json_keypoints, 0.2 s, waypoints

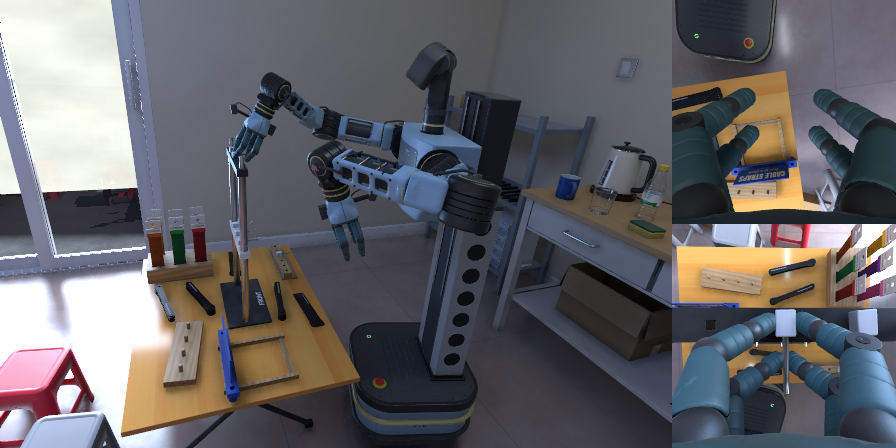R 605 -42 987, 45 9 -89, 27 -96 4, 10, tips 18 -12 130, 19 15 131, -19 6 128, -19 -6 128. L 308 310 870, -30 -4 -95, -12 99 0, 46, tips 19 31 131, 19 -31 131, -19 -31 131, -19 31 131. Base. Camera 438 1155 1303, -10 -91 -40, -99 8 6
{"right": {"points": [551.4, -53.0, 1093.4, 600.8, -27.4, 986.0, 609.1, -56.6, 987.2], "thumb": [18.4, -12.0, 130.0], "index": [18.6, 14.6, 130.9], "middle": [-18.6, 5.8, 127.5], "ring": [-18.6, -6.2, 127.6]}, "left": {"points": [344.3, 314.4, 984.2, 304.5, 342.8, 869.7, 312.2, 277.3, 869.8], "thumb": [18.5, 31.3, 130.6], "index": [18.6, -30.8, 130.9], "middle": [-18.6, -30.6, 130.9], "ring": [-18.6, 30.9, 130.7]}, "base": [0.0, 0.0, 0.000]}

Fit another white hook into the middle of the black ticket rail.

{"right": {"points": [551.8, -52.9, 1092.5, 602.5, -32.5, 985.2, 608.0, -51.7, 986.0], "thumb": [18.4, -9.0, 129.0], "index": [18.6, 9.6, 128.9], "middle": [-18.6, 2.8, 126.5], "ring": [-18.6, -4.2, 126.6]}, "left": {"points": [344.5, 314.1, 984.2, 304.6, 342.8, 869.8, 312.3, 277.1, 869.8], "thumb": [18.5, 31.0, 130.7], "index": [18.6, -31.3, 131.0], "middle": [-18.6, -31.6, 130.9], "ring": [-18.6, 31.2, 130.7]}}
